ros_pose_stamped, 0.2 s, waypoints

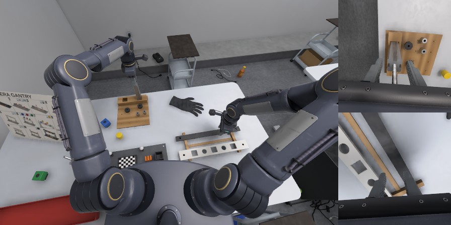R 361 -288 88, 0 0 -100, 97 -26 0, 36. L 628 207 204, 0 0 -100, -99 -14 0, 50. Base. Head 0 58. Camera 43 0 786, 53 0 -85, 0 -100 0
right_pose: {position: {x: 0.3611, y: -0.2879, z: 0.0876}, orientation: {x: 0.793, y: 0.610, z: 0.001, w: 0.000}}
right_gripper: {position: 0.0362}
left_pose: {position: {x: 0.6283, y: 0.2070, z: 0.2042}, orientation: {x: 0.755, y: -0.656, z: -0.001, w: 0.002}}
left_gripper: {position: 0.0505}
base: {forward: 0.0000, left: 0.0000, turn_left: 0.000}
head: {pan: 0.002, tilt: 1.011}

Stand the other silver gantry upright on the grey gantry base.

right_pose: {position: {x: 0.3609, y: -0.2876, z: 0.0877}, orientation: {x: 0.793, y: 0.610, z: 0.001, w: 0.001}}
left_pose: {position: {x: 0.6284, y: 0.2077, z: 0.1914}, orientation: {x: 0.755, y: -0.656, z: -0.001, w: 0.001}}
head: {pan: 0.002, tilt: 1.009}
